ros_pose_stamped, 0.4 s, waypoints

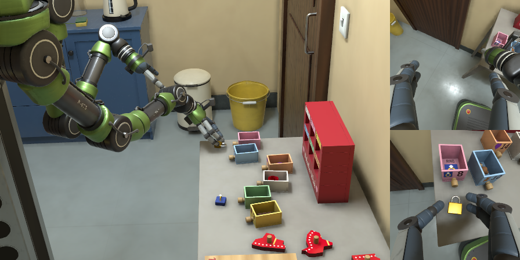R 568 233 34, 59 -30 -75, -25 -95 19, 41, tips 0 -29 145, 12 29 147, -12 28 146. L 387 395 201, 63 13 -77, 20 -98 0, 126, tips 0 75 145, 12 -74 147, -12 -74 147. Base. Camera 309 -1229 920, 10 86 -50, 99 -15 -6
right_pose: {position: {x: 0.5684, y: 0.2328, z: 0.0339}, orientation: {x: 0.930, y: -0.088, z: 0.331, w: 0.132}}
right_gripper: {position: 0.0405}
right_thumb: {thumb_x: 0.0000, thumb_y: -0.0292, thumb_z: 0.1451}
right_index: {index_x: 0.0115, index_y: 0.0285, index_z: 0.1467}
right_middle: {middle_x: -0.0115, middle_y: 0.0284, middle_z: 0.1462}
left_pose: {position: {x: 0.3867, y: 0.3947, z: 0.2009}, orientation: {x: -0.935, y: -0.096, z: -0.339, w: 0.036}}
left_gripper: {position: 0.1261}
left_thumb: {thumb_x: 0.0000, thumb_y: 0.0752, thumb_z: 0.1454}
left_index: {index_x: 0.0115, index_y: -0.0741, index_z: 0.1465}
left_middle: {middle_x: -0.0115, middle_y: -0.0741, middle_z: 0.1465}
base: {forward: 0.0000, left: 0.0000, turn_left: 0.000}

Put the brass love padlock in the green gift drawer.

right_pose: {position: {x: 0.5685, y: 0.2330, z: 0.0203}, orientation: {x: 0.931, y: -0.087, z: 0.331, w: 0.131}}
right_index: {index_x: 0.0115, index_y: 0.0286, index_z: 0.1466}
right_middle: {middle_x: -0.0115, middle_y: 0.0285, middle_z: 0.1461}
left_pose: {position: {x: 0.3867, y: 0.3946, z: 0.2009}, orientation: {x: -0.935, y: -0.096, z: -0.339, w: 0.035}}
